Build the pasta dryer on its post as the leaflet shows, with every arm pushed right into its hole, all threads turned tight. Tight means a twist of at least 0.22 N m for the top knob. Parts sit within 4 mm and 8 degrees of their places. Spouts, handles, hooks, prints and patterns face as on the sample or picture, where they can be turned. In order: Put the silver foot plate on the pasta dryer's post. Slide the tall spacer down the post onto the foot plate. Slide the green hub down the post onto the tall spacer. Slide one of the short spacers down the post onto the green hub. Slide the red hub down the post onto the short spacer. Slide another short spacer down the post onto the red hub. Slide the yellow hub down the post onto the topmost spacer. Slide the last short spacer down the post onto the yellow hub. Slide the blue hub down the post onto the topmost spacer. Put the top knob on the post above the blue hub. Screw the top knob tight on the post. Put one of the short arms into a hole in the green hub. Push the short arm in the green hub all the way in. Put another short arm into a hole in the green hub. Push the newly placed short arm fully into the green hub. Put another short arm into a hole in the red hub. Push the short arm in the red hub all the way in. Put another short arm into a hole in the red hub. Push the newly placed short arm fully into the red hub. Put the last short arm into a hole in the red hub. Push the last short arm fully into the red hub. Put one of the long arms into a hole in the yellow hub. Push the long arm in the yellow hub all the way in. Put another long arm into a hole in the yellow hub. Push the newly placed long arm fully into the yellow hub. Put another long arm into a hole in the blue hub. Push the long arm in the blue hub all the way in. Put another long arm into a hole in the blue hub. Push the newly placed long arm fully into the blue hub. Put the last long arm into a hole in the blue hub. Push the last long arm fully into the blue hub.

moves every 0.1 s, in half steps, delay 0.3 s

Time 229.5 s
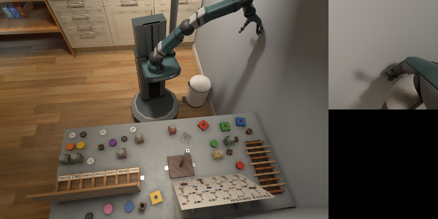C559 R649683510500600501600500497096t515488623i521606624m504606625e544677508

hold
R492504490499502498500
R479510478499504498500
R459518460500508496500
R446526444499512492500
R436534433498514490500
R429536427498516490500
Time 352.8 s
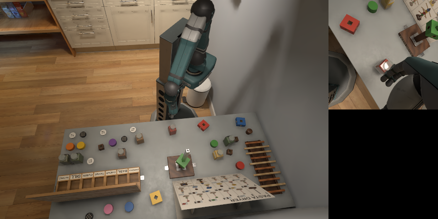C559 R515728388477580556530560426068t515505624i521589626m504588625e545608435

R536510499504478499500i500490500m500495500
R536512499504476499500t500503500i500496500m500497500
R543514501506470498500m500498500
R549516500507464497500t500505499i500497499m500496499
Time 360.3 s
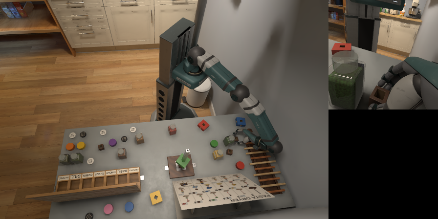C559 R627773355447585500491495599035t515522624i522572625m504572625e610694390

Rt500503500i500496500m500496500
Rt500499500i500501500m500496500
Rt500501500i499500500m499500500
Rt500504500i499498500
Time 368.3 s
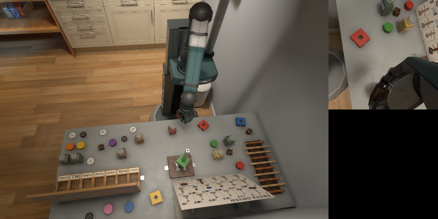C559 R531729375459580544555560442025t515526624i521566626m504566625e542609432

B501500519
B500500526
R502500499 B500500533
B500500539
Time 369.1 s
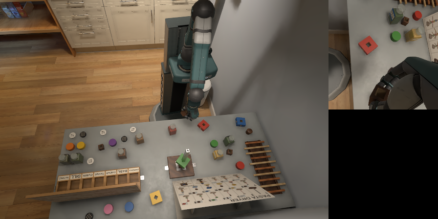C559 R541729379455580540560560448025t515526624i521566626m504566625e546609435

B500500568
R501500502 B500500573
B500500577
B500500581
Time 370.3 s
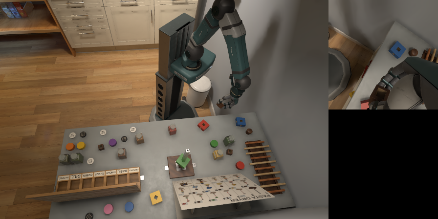C559 R599729397440580506579560493025t515526624i521566625m504566625e570609445

B500500587
B500500584
B500500582
B500500578
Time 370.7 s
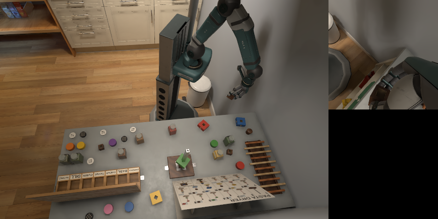C559 R618729414440580490579560513025t515526624i521566625m504566625e578609453

B500500574
B500500569
B500500565
B500500560
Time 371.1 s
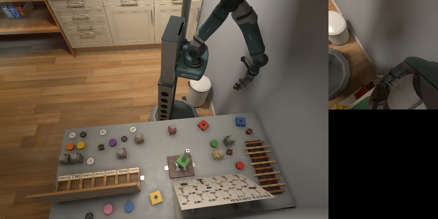C559 R630729433444580476573560531025t515526624i521566625m504566625e582609462

B500500554
B500500548
B500500541
B500500535
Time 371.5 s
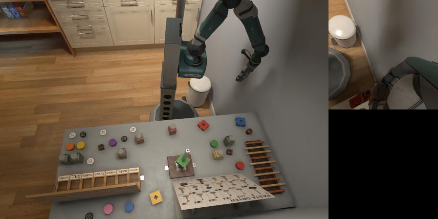C559 R637729450450580466566560545025t515526624i521566625m504566625e585609469

B500500528
B500500521
R501500497 B500500514
hold
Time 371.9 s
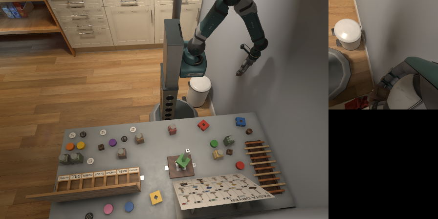C559 R640729462454580461560560552025t515526624i521566625m504566625e585609474

B497500501
B492500499
B484500500
B477500500
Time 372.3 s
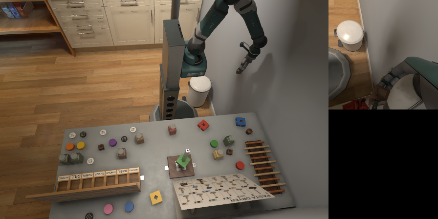C559 R641729466456580459558560555025t515526624i521566625m504566625e586609476

Rt500513497m500495499 B470500500
B463500500
B456500500
B450500500
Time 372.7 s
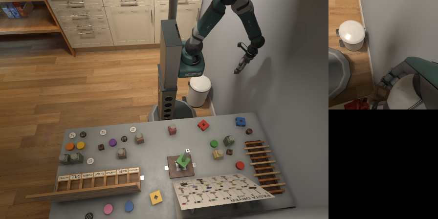C559 R637729465456580459558560555025t515526624i521566625m504566625e580609476

B445500499
B440500500
B436500500
B432500500
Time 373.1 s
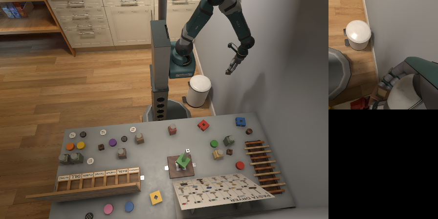C559 R618729463456580459558560555025t515526624i521566625m504566626e563609473

B429500500
B426500500
B424500500
B423500500
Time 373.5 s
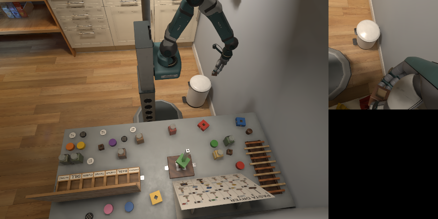C559 R592729460456580459558560555025t515526624i521566625m504566626e537609470

B423500500
B424500500
B425500499
B426500500
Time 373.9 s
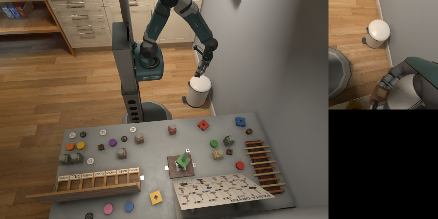C559 R562729456456580459558560555025t515526624i521566625m504566626e506609466

B429500500
B432500500
B435500500
B439500500
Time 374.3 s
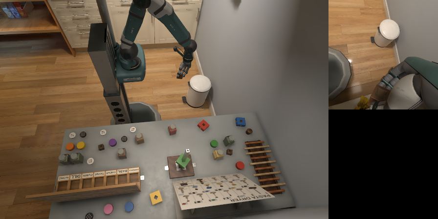C559 R531729452456580459558560555025t515526624i521566625m504566626e476609462

B445500500
B451500500
B457500500
B463500500
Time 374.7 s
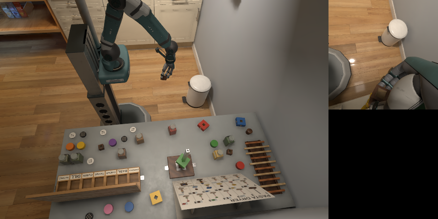C559 R504729448456580459558560555025t515526624i521566625m504566626e449609459

B469500500
B477500500
B484500500
B492500500
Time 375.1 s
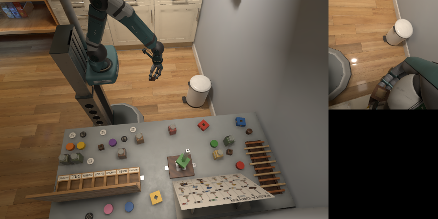C559 R486729446456580459558560555025t515526624i521566625m504566626e431609457

hold
hold
hold
hold
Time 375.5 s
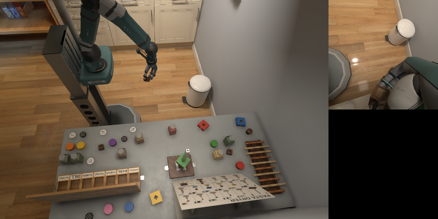C559 R478729445456580459558560555025t515526624i521566625m504566626e423609456

hold
R505496485499510498500
R511492472500518496500
R512488463500524494500
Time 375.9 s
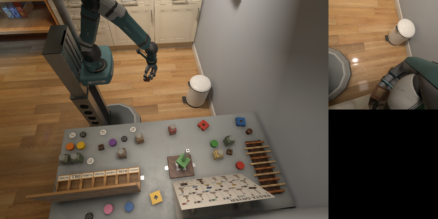C559 R479729445456580459558560555025t515526624i521566625m504566626e423609456

R510488464500522494500
R510488466500522494500
R512488463500524494500
R516486453499530492500
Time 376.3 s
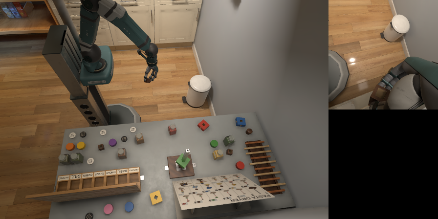C559 R480727441454581463565559548025t515526624i521566625m504566626e423609454

R517484444498534490500
R519482439498536490500
R519480437498536490500
R520480435498538490500
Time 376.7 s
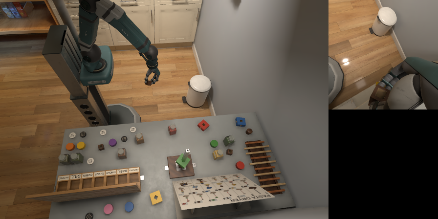C559 R483725433452583471575556535025t515526624i521566625m504566626e422609452

R519480433498538488500
R519480433498538488500t501514496i500492498m500494497
R519478433498536488500
R520478430498536488500
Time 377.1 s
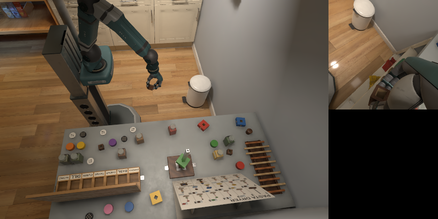C559 R487721421452586483585550513025t515526624i521566625m504566626e422609449

R520478428499536487500
R519478426499536485500
R519478426499536485500
R519478426499536485500
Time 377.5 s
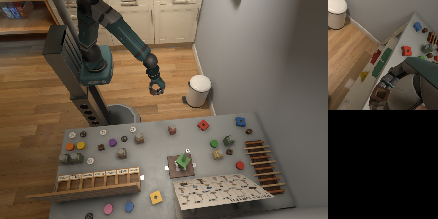C559 R491717408457590495590543489025t515526624i521566625m504566625e422609445

R518478424499536485500
R520476424498536484500
R520476424498536484500
R519476422498534484500
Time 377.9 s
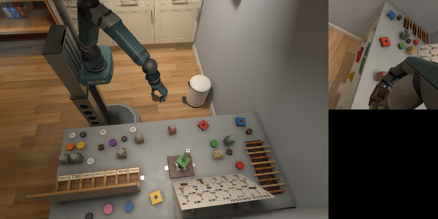C559 R496713394465594505588534466025t515526624i521566625m504566625e423611441

R518476420498534484500
R520476419499534481500
R522474419499536481500
R522476419499534481500
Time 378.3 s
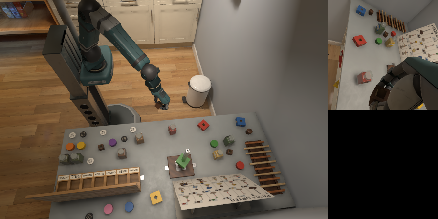C559 R500708381477597511580526446025t515526624i521566625m504566625e425612436

R522474417498534479500
R520474417498534479500
R522474417500532478500
R523474414500532477500
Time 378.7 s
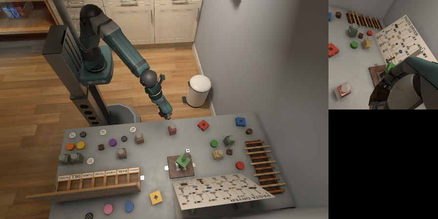C559 R505703364492599515567516428025t515526624i521566625m504566625e427616430

R523474414500532477500
R522474412500532477500
R523474414499530475500
R524474412499530475500
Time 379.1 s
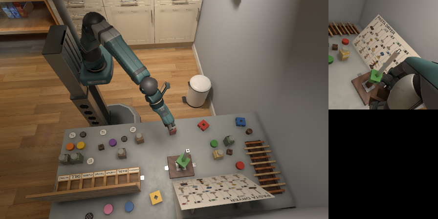C559 R512697345513598514548507412025t515526624i521566625m504566625e430620423

R523474414499528475500
R518478424500524477500
R515482439499520481500
R514484447500516483500
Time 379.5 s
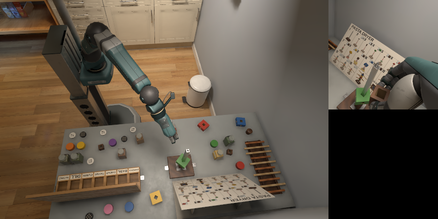C559 R518692327532594510528501404025t515526624i521566625m504566625e433626415

R512486454501514485500
R507492469500510489500
hold
hold
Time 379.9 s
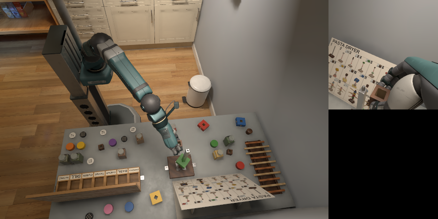C559 R522687314546589504513498401025t515526624i521566625m504566625e436634408

hold
R520500503500498500500
R540502504500494500500
R552504506500494500500
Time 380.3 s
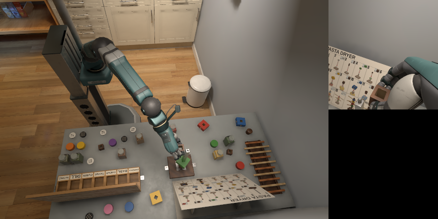C559 R523686310550586502509498400025t515526624i521566625m504566625e437636406

R547508505500494500500
R530514506
R512522504
R503526501
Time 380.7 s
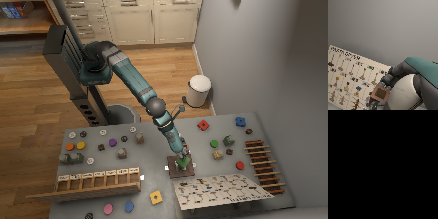C559 R529687310550587504511498401025t515526624i521566625m504566625e440641405

R500526500
hold
R500506500
hold
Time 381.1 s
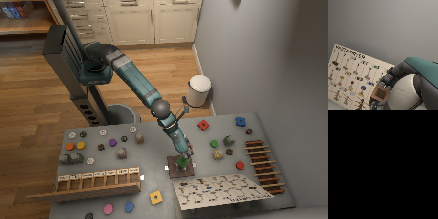C559 R533691311550586505513498401025t515526624i521566625m504566625e443644404

hold
hold
hold
R499498498
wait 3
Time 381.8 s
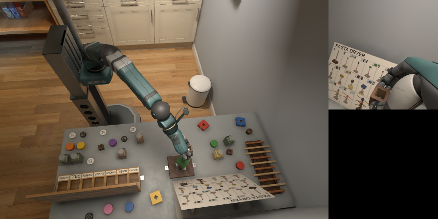C559 R533693311550586505513498401025t515526624i521566625m504566625e443644404

R500500500
R500504500
R500508500
R500510500
R501510502
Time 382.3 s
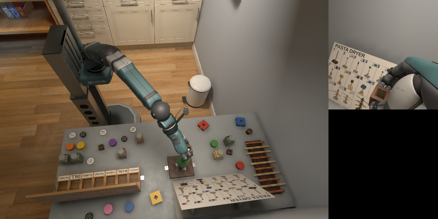C559 R533693311550587505513498401025t515526624i521566625m504566625e443645404

R501510502
R500508500
R500510500
R500508500
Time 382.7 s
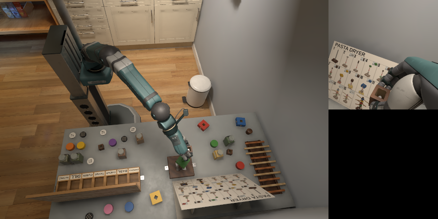C559 R533695311550586505513498401025t515526624i521566625m504566625e443645404

R500506500m501495499
hold
hold
hold
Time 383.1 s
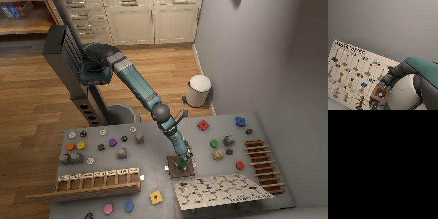C559 R533697311550586505513498401025t515526624i521566625m504566625e443645403

R500520500
R500542500
R500566500
R502578499
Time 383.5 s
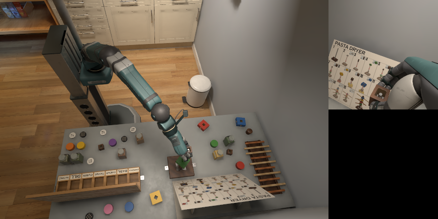C559 R533697311550586505513498401025t515526624i521566625m505566625e443645403

R500590500
R500590500
R500590500
R502584499
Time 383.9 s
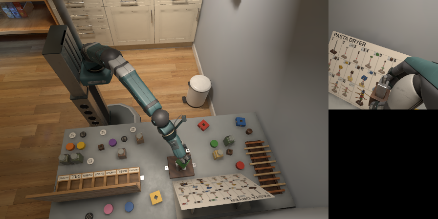C559 R533711311550587505513498401025t515526624i521566625m505566625e444648402

R500570500
R500552500
R500534500
R500522500
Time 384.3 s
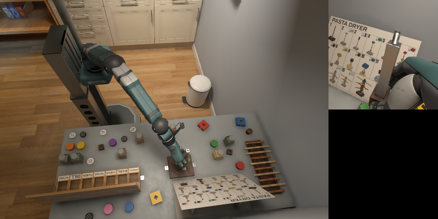C559 R533729311550587505513498401025t515526624i521566625m505566625e446654400

R500518500t502514497m500495498
R500516500
R500510500
R500502500
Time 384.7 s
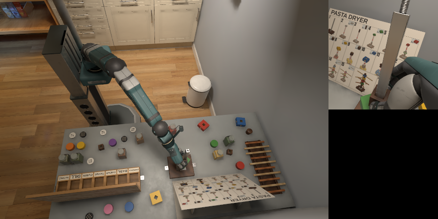C559 R533735311550586505513498401025t515526624i521566625m505566625e447658399

hold
hold
Rt501507498i500496499m500498499
Rt500501500i500500501m500500501
